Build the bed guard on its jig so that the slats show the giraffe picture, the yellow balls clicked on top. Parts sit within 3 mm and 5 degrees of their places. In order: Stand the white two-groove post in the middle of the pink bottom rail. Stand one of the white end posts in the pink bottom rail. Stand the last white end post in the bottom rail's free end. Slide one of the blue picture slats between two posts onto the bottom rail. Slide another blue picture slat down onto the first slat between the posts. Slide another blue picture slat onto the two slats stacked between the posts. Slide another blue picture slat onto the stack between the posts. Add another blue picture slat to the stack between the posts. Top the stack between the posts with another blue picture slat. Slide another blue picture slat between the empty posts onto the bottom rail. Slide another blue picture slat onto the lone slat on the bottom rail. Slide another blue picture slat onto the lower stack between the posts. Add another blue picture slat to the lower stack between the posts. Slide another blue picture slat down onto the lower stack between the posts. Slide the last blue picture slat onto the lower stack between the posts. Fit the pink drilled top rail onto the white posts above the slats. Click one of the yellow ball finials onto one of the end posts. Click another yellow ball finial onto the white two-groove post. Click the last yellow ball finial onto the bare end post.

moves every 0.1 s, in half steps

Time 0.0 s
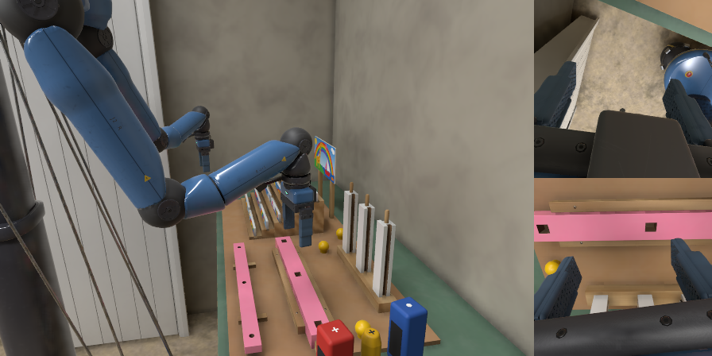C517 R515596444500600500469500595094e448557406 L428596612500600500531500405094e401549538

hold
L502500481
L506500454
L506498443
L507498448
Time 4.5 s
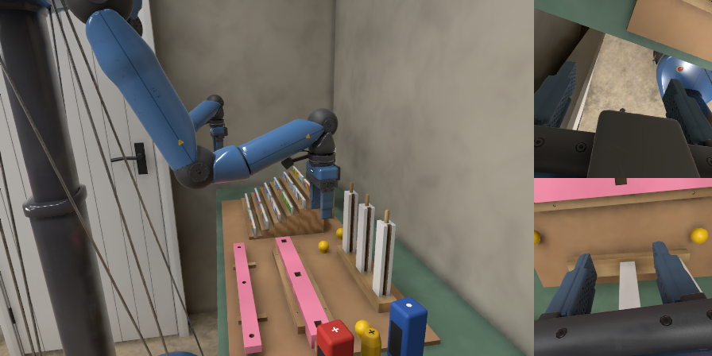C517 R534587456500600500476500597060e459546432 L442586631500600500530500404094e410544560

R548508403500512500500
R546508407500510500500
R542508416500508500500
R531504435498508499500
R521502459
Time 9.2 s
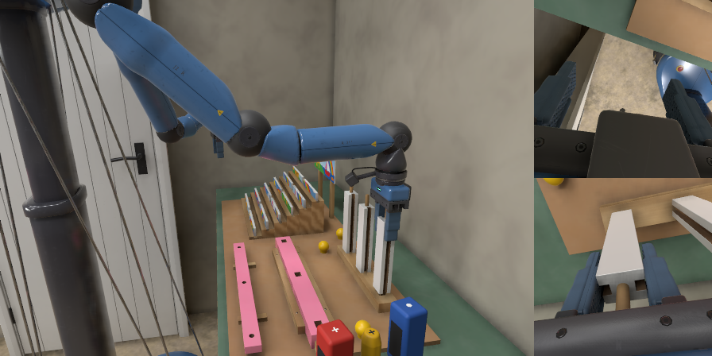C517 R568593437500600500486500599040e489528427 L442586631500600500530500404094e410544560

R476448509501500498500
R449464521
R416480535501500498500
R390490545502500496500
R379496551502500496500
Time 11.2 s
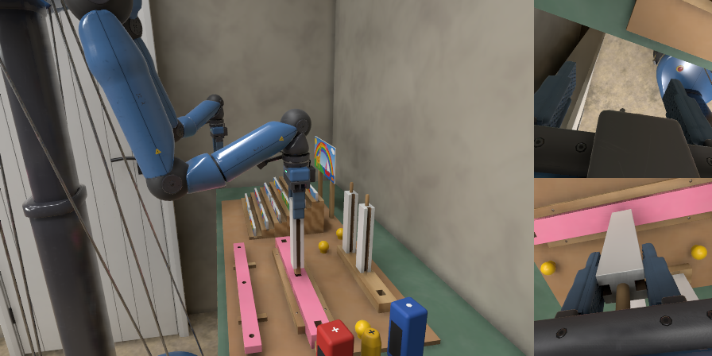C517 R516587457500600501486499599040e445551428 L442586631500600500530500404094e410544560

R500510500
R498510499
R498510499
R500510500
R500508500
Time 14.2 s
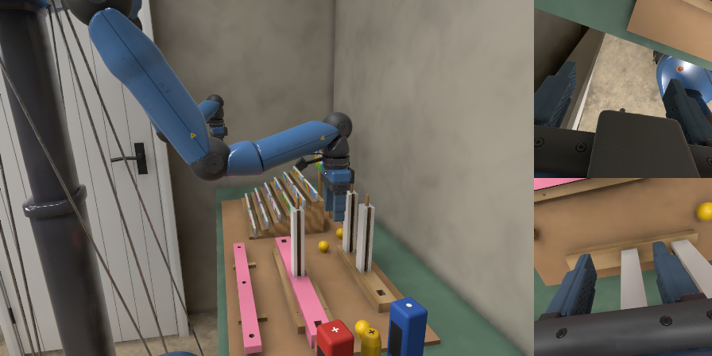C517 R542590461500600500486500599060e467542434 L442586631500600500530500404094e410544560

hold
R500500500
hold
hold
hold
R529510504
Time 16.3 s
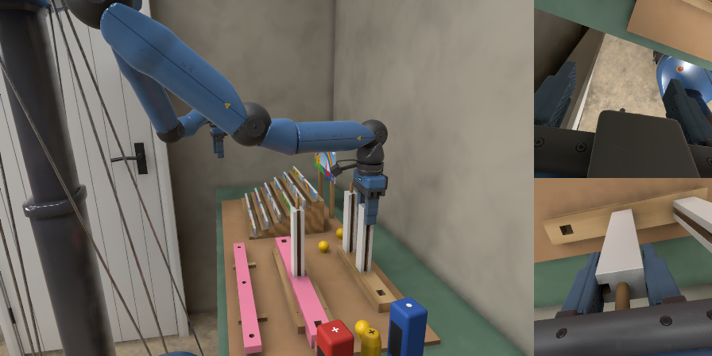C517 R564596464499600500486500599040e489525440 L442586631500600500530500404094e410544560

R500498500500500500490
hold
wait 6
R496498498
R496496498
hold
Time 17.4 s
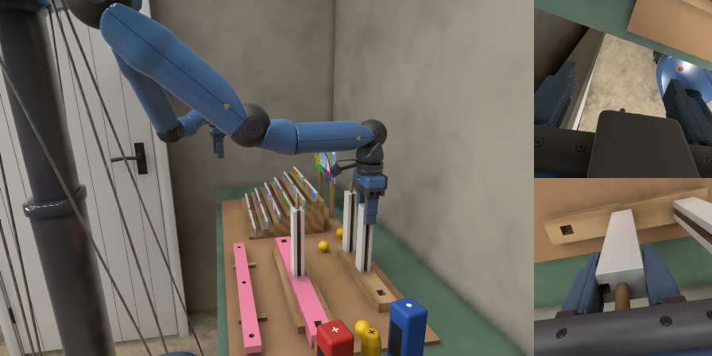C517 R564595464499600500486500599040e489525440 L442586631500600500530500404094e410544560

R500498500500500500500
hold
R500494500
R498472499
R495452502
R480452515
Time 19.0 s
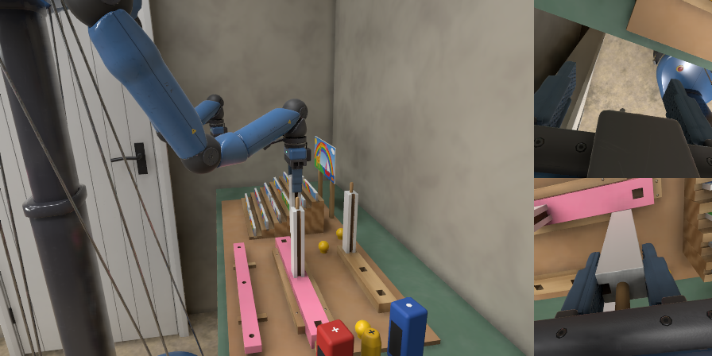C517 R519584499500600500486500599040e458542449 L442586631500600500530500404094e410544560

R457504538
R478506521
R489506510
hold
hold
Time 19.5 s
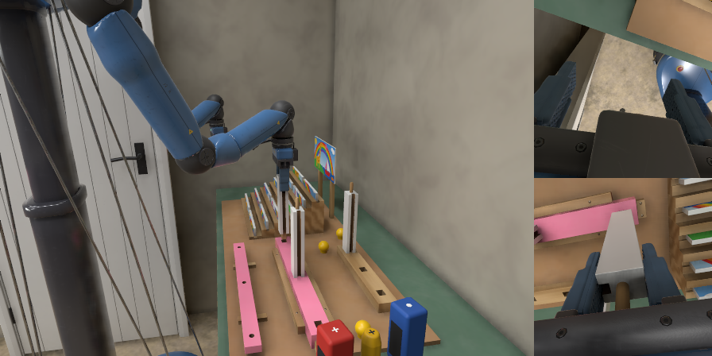C517 R510585507499600500486500599040e455543451 L442586631500600500530500404094e410544560

hold
hold
R498502499
R500506500
R500508500
R500510500
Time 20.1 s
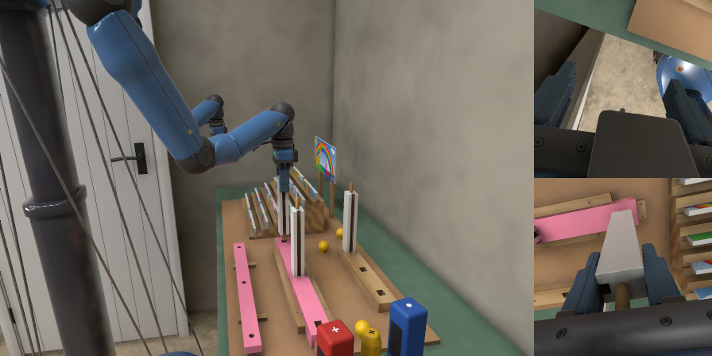C517 R510586507499600500486500599040e455543450 L442586631500600500530500404094e410544560

R498510499
R498510499
R500510500
R500510500
R500508500500498500500
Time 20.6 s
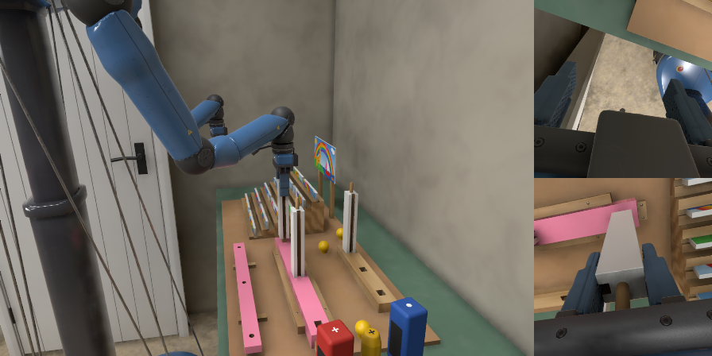C517 R510590507499600500486500599040e455543450 L442586631500600500530500404094e410544560

R500510500
R498510499
R498508499
R500508500
R500508500500500500520
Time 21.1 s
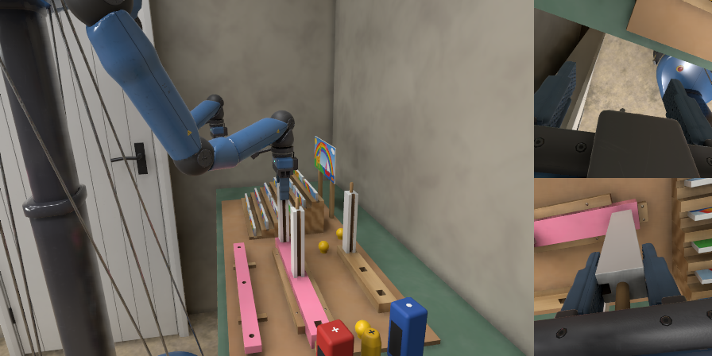C517 R510593507499600500485500599040e455543450 L442586631500600500530500404094e410544560

hold
hold
hold
hold
hold
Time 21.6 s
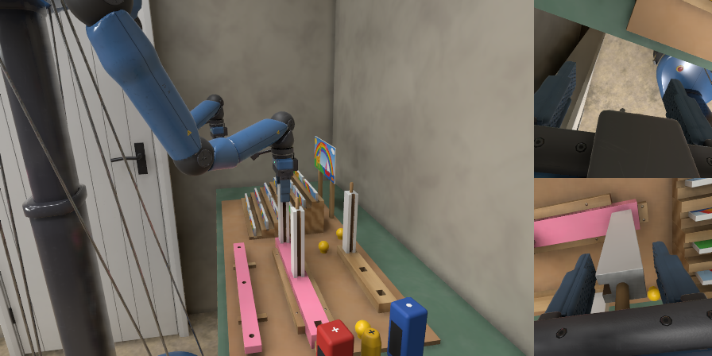C517 R510593507499600500485500599060e455543450 L442586631500600500530500404094e410544560

hold
hold
hold
hold
hold
hold
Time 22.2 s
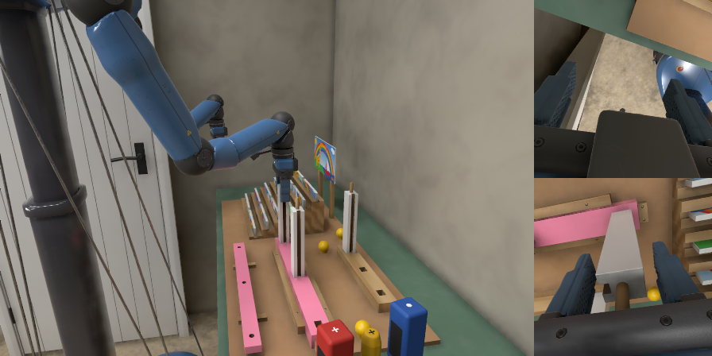C517 R510593507499600500485500599060e455543450 L442586631500600500530500404094e410544560

R525496503 L501494468501508487500
R553494508 L502490431503518475500
R572492510 L501486400503528464500
R583490505 L502482378504534458500
R583490482 L503480370504534456500
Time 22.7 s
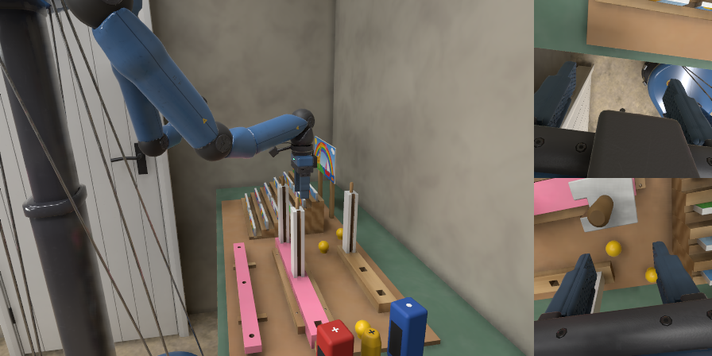C517 R527592508499600500485500599060e466536456 L443582607529596500507498400094e400552540

R571492455 L503480376502532457500
R548492427 L502484402500526465500
R528492414 L502488433503518475500
R515494428 L500494465501510487500
R509496451
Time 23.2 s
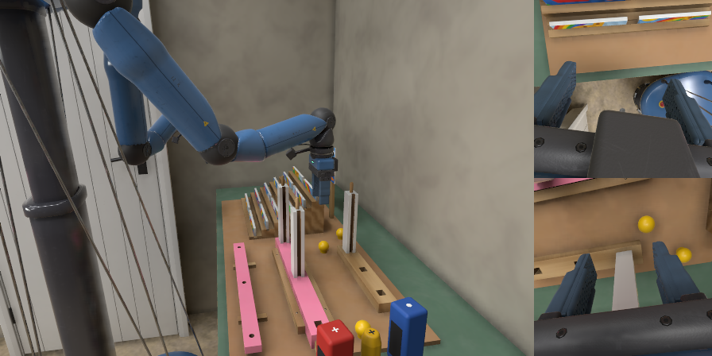C517 R537590489499600500485499599060e470537448 L443579587550586495489501401094e393553518

R504498477
hold
hold
hold
R521506503500502500500
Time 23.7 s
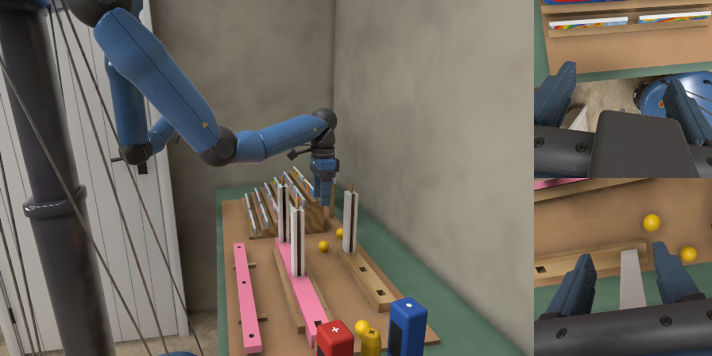C517 R538590488499600500485500599060e470538447 L443579588550586494489500401094e393553518

R542516504
R556520507
R563520511
R563514511
R555508509
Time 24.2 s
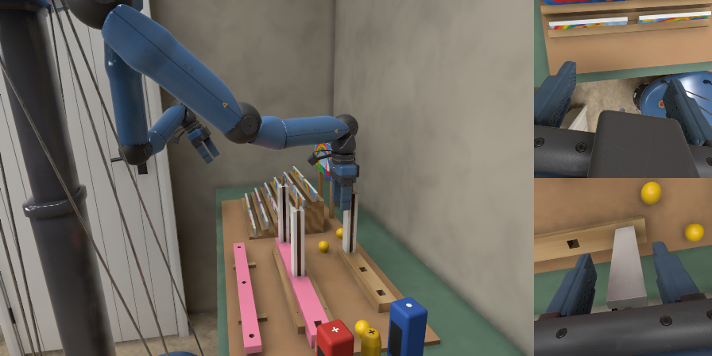C517 R554595490499600500486500599060e483525452 L443579588550586494489500401094e393553518

R543504506
R531502503
R517500501
R506498501
hold
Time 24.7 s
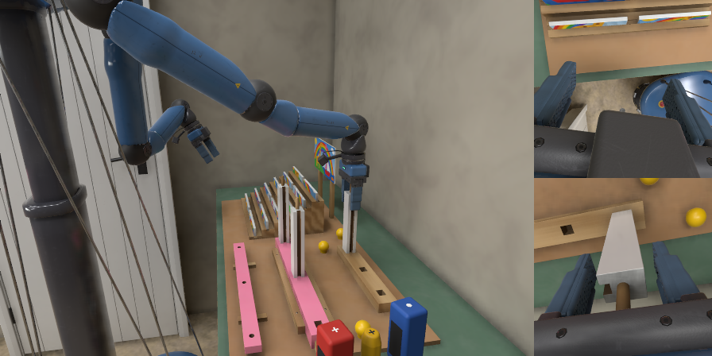C517 R560595491499600500486500599060e493513456 L443579588550586494489500401094e393553518

R500500500500500500460
R498500499500500500460
R500498500500500500460
hold
hold
R500500500500500500460
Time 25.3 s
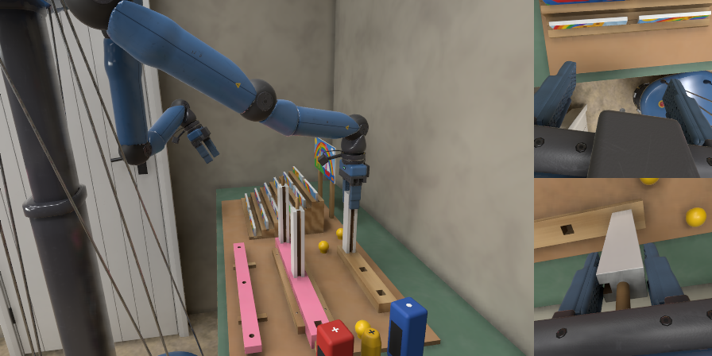C517 R560595491499600500486500599040e493513456 L443579588550586494489500401094e393553518

R500500500500500500490
R500500500500500500490
R500500500500500500490
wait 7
R500502500
hold
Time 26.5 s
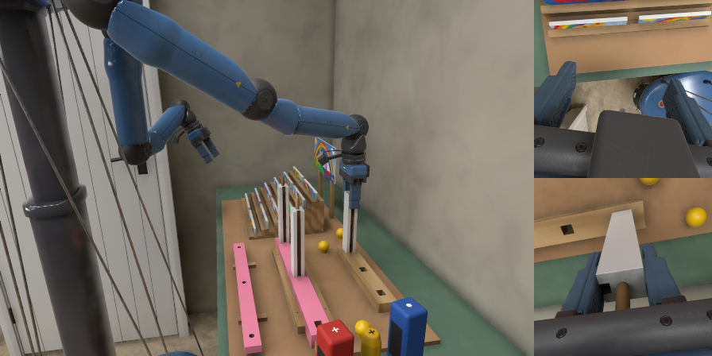C517 R560595491499600500486500599040e493512456 L443579588550586494489500401094e393553518

hold
R500478500
R499454497500502500500
R496450485501516498500
R489460466503532499500
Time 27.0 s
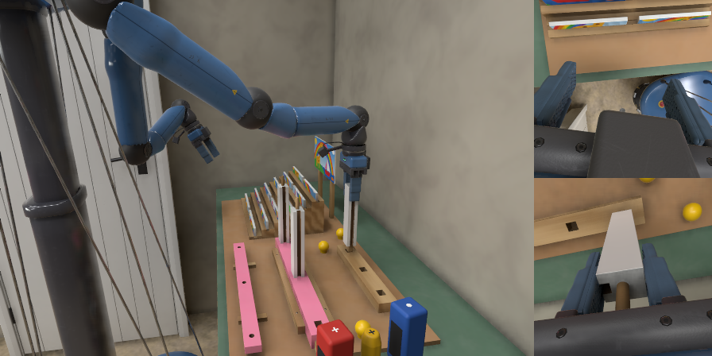C517 R560588490500600500491500600040e489519453 L443579588550586494489500401094e393553518

R480476447503550499500
R476488432503566499500
R474494425504574502500
R477496424504574502500
R478496427503572499500
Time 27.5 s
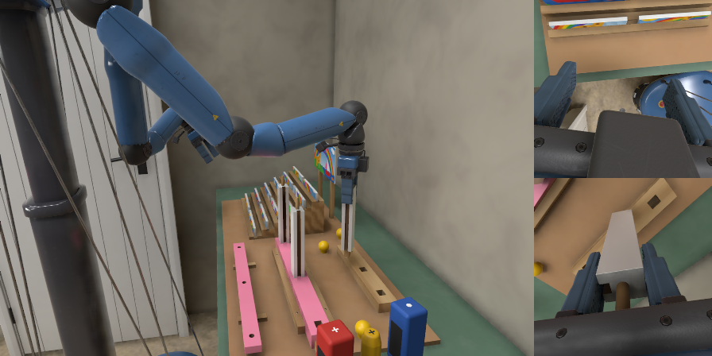C517 R554584472501600503550497587040e479533441 L443579588550586494489500401094e393553518

R475494428503572499500
R474494427503574499500
R475494428503574499500
R476494426503572499500
R476494426504572502500
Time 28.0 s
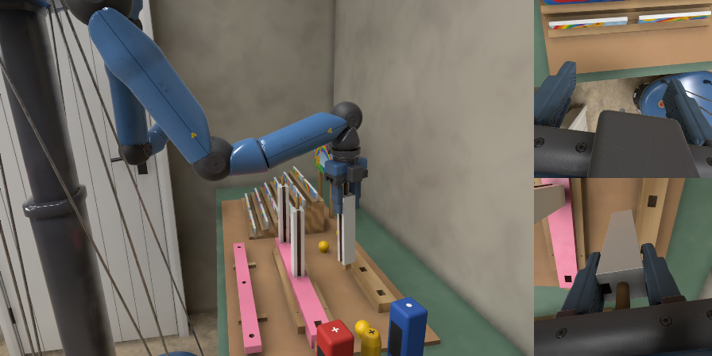C517 R547583451505600504594494533040e468542430 L443579588550586494489500401094e393553518

R476496426504574502500
R476496426503574499500
R474494425503572499500
R474494425503572499500
R476494426503574499500
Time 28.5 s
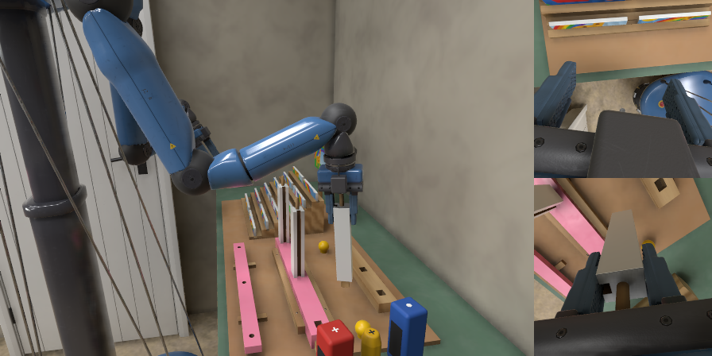C517 R540582430508600504593494464040e459547423 L443579588550586494489500401094e393553518

R476494426503574499500
R476494426503572499500
R474496427504572502500
R464504438503572503500
R457512454501568507500
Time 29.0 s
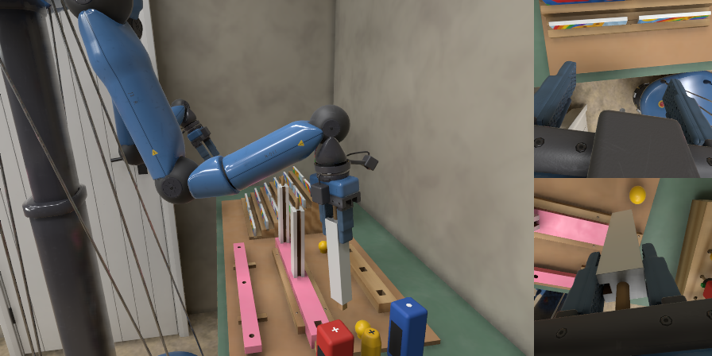C517 R533581410509600501547496412040e452549418 L443579588550586494489500401094e393553518

R458516477502554510500
R463518494502538510500
R473512501501522507500
R484508502500512504500
R493504501
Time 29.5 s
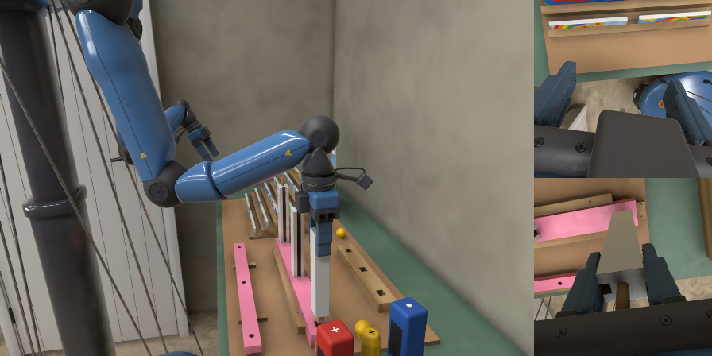C517 R524585407502600500515500401040e448551417 L443579588550586494489500401094e393553518

R497500501500502500500
hold
hold
hold
R502504501
R502508501
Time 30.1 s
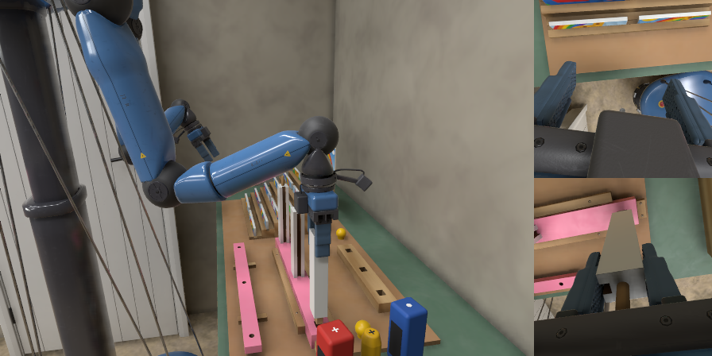C517 R524586408502600500514500401040e447551418 L443579588550586494489500401094e393553518

R502508501
R501510503
R499510502
R498510499
R501510498
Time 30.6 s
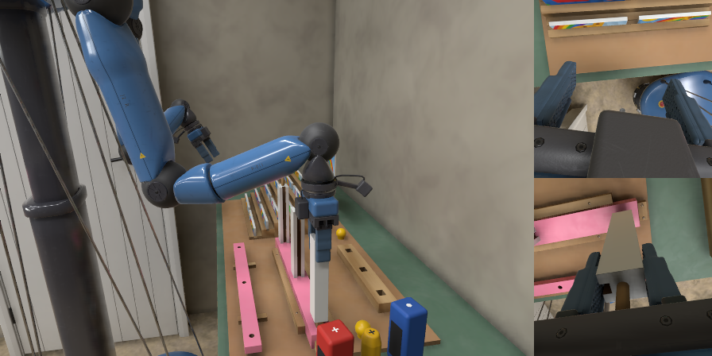C517 R524589408502600500514500401040e447551418 L443579588550586494489500401094e393553518

R500510500502500501500
R500510500
R500510500
R500508500
R498508499
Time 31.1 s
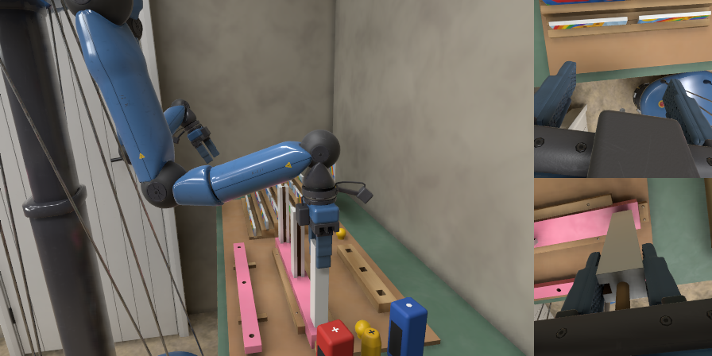C517 R524592408501600501514500401040e446551418 L443579588550586494489500401094e393553518

R498510499500500500520
R500508500
hold
hold
hold
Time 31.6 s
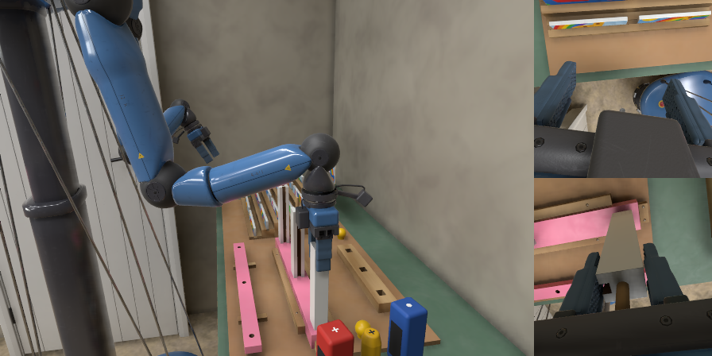C517 R524593408501600500514500401042e446551418 L443579588550586494489500401094e393553518

hold
hold
hold
R467496496
R438492496500500496534
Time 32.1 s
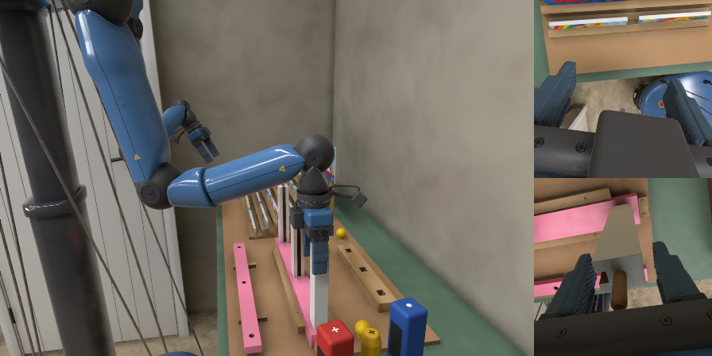C517 R520593407502600501514500401060e443552418 L443579588550586494489500401094e393553518

R432480520499500478500
R437468544498500460500
R452466549497500457500
R472472542498500464500
R491486525500500480500
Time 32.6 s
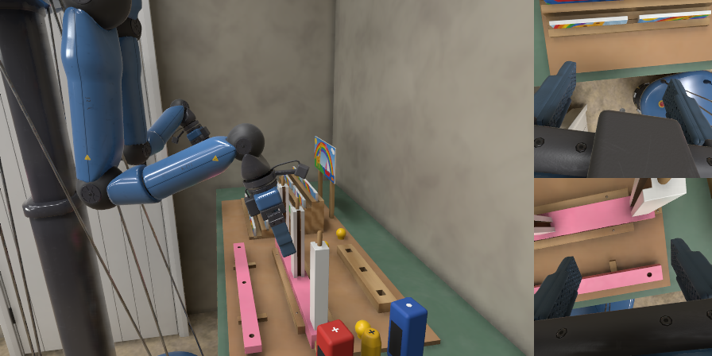C517 R506586417533594499514494401094e412552421 L443579588550586494489500401094e393553518

hold
hold
hold
hold
hold
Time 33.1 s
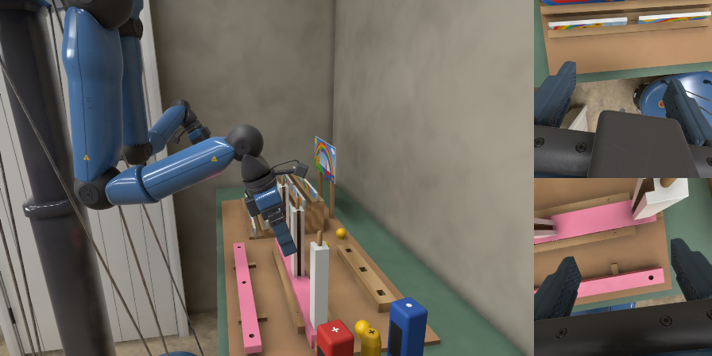C517 R507586417533594499513495401094e411552421 L443579587550586494489500401094e393553518

R495496502
hold
hold
hold
B500500498
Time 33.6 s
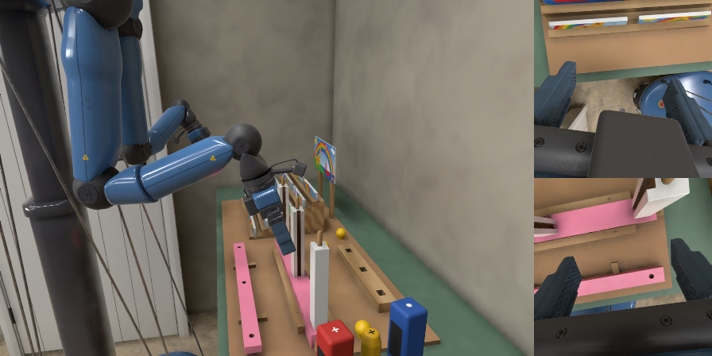C517 R507586417533594499513495401094e410552421 L443579588550586494489500401094e393553518

B499501490
B498501479
B496501468
B495500459
B494501450
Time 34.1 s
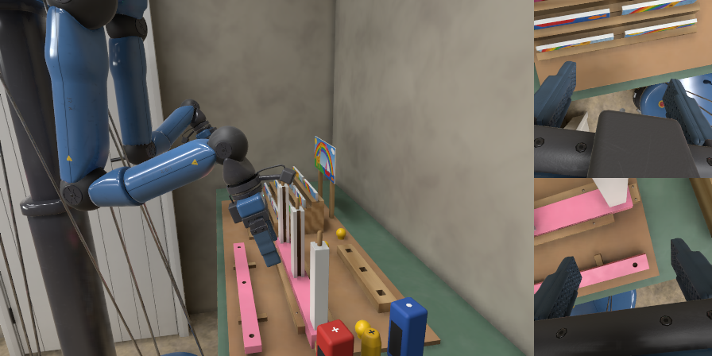C517 R499586405533594495502494400094e404552419 L455579581549586489477500403094e396553518

B493501443
B492502436
B491502430
B491502426
B491502424
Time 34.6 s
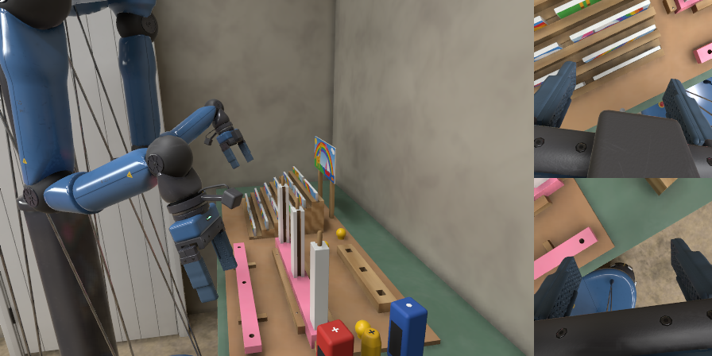C517 R474586378531594487476495403094e388552417 L478579560544586476453500412094e404553514

B491502423
B491502424
B491501426
B492501430
B492501435
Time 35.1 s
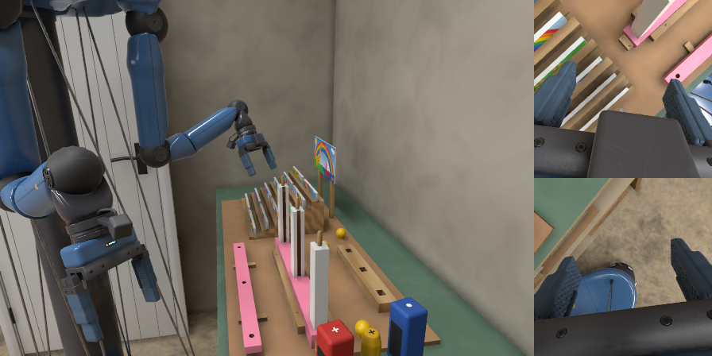C517 R441586358526594479449495414094e369552420 L496579531536586465430500429094e412553508

B493502442
B494501450
B495501459
B496501468
B497501478
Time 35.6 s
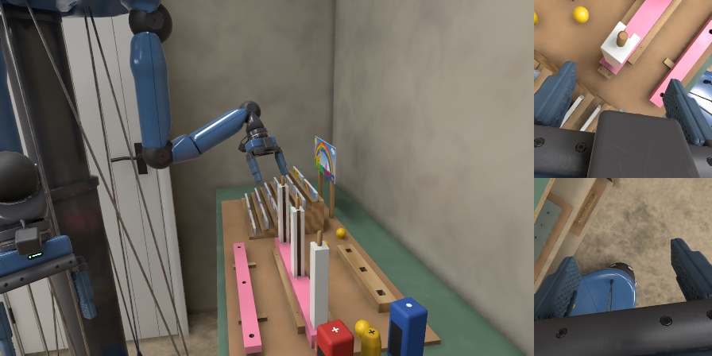C517 R420586352522594475437495423094e357552425 L502579514530586460419500441094e417553504

B499500489
hold
hold
hold
hold
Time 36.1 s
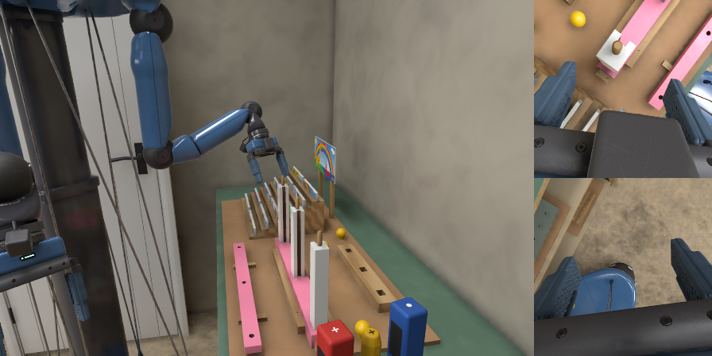C517 R418586351522594475435494424094e356552425 L503579512529586459418500442094e417553503

hold
R512488517507476492500 L493512527505504502460
R528476533516450482500 L487528559511508504460
R534470542520440476500 L482542587513512505460
R536468545519438474500 L479550606516516506500
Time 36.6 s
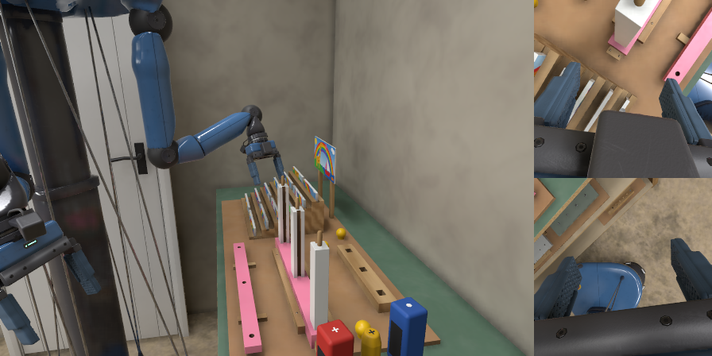C517 R424581358540592497467511406094e359552424 L499586526524590464414502449079e420553504

R536466547516438471500 L478552613519518509460
R536464545513438466500 L476554614521518508460
R533464544512440459500 L477554615521516508463
R533462544509444457500 L476552614521516508500
R533460544507448451500 L475552614521516508500
